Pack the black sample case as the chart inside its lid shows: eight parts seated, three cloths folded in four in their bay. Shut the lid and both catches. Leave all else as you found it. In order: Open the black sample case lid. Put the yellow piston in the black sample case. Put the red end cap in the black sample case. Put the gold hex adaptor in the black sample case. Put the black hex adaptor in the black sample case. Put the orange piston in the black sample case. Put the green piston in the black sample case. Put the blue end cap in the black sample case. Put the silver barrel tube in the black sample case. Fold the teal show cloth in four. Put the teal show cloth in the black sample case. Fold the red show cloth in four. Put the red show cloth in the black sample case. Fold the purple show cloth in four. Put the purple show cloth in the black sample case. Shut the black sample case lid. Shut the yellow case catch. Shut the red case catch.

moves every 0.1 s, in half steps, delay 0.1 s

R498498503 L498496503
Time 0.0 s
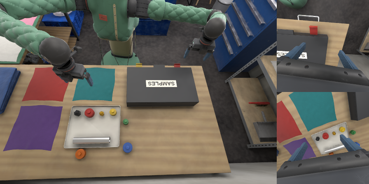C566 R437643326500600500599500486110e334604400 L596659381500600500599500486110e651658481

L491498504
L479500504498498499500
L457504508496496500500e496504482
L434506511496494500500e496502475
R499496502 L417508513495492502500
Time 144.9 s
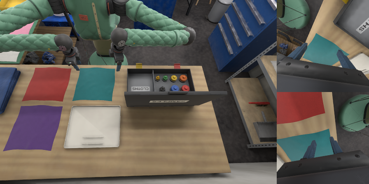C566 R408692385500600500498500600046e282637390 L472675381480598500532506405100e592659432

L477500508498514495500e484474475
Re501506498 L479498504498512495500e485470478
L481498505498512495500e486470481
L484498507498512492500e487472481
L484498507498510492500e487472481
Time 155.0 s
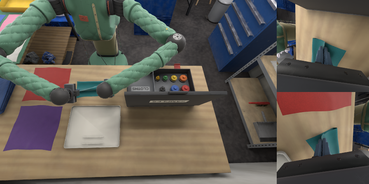C566 R410702343499584554498446584002e301653378 L465702353499584554502554416002e564645401

hold
hold
hold
hold
hold
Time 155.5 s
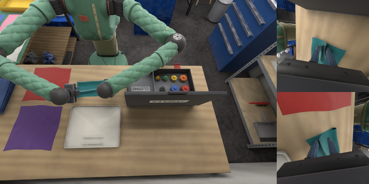C566 R410702343499584554498446584030e302653378 L465702353499584554502554416030e565645401

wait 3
R498496492 L499496490
R498494478e521498491 L499494477
R498486458497500501500 L499486456497500501500
R497474443491502500500 L501478441493500501500
R494462453482500499500 L503464449485500498500
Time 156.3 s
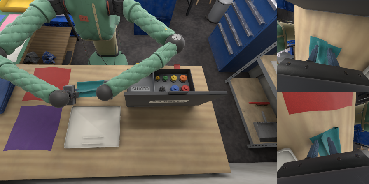C566 R410701338499584554498446584030e304651377 L465701348499584554502554416030e563645399

R491452475475500500500 L505452471476500498500e497470501
R491446488472500500500 L506442485470500499500
R491446492473500499500 L506444490470500499500
R492460493478500499500 L506456490475500500500
R494466494482500499500 L504466489482500499500
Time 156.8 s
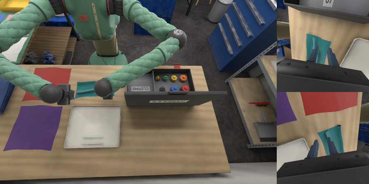C566 R408689331499593536498464593030e302643378 L467689339499593536502536407030e564637401

R496476495487500499500 L501476494488500500500
R497484498491500500500 L498484499491500500500
L499490502
hold
hold
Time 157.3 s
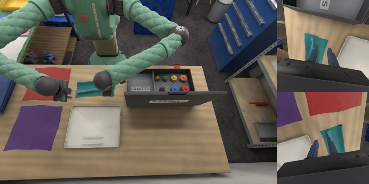C566 R408684329499597526498474597030e299639380 L467684337499597526502526403030e566634403

hold
hold
hold
R496496503
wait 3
R499508506494500499490e504504497 L498508503494500499489
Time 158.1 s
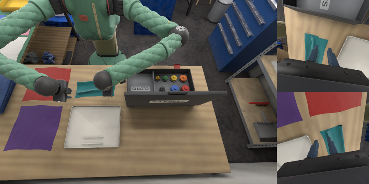C566 R408684329499597526498474597030e299639380 L467684337499597526502526403030e566634403

R500522512487500499500e495508502 L497522505487500499500
R502544517475500500500e485514506 L496544507475500500500
R504560521466500499500 L494558506468500500500e518524513
R504568518469500498500 L494568506470500499500e516524512
R502564513478500499500 L494564506478500499500
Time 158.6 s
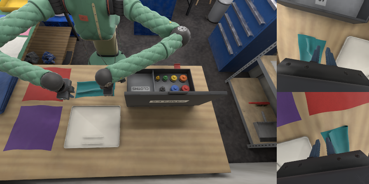C566 R408693332499599510498490599020e295640382 L467693338500599510502510401019e570637406

R501552507 L496550503
R500534504 L497532501
R499518502 L499520502
R499508502 L498510503
R498504503 L498504503
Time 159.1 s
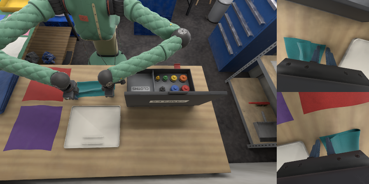C566 R409706334500600500498500600020e292646383 L467706338500600501502501400019e572642408

R498504503 L498502503
hold
hold
R499502502500500500492 L497500501500500500492
hold
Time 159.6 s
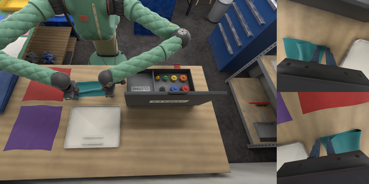C566 R409706334500600500498500600020e292646383 L467706339500600500502500400019e572642408

hold
R497502501500500500495 L499500502498500499495
hold
R497502501500500500497 L499500502500500500497
hold
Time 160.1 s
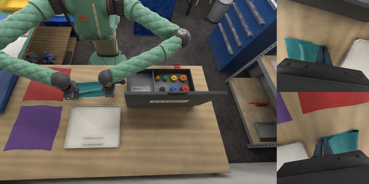C566 R409706334500600500498500600000e292646383 L466706339500600500502500400000e572642408

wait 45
L499494502
L499490502
hold
hold
hold
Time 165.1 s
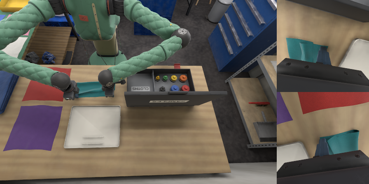C566 R409706334500600501498499600000e292646383 L467706338500600500502500400000e572642408

R498500508503500499527 L499496506500500500527
R498500515506500501500 L499496511
R499500522 L498496512
R498500524503500499500 L498498512
R497502517e497504501 L498502508
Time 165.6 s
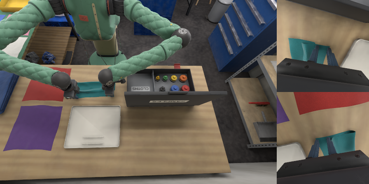C566 R409706337500600503498497600027e292646383 L466705340500600500502500400027e572642408

R498502508500500500500 L498506503
R498502503497500501500
R499502502494500499500
R499502502496500500500
L499500502
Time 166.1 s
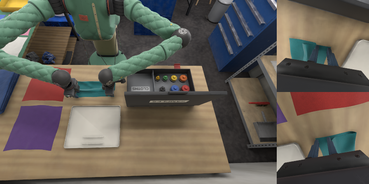C566 R409706338500600500498500600027e291646383 L466706341500600500502500400027e573642408

hold
hold
R498502503500500500492 L499500502498500499492
hold
hold
R497502501500500500492 L499500502500500500492
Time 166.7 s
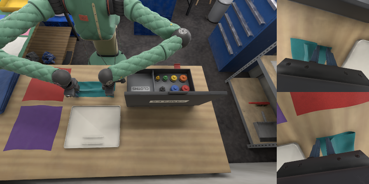C566 R409706338500600500498500600019e291645383 L466706341500600500502500400019e573642408

hold
R497502501500500500495 L499500502500500500495
hold
R499502502500500500497 L499500502500500500497
hold
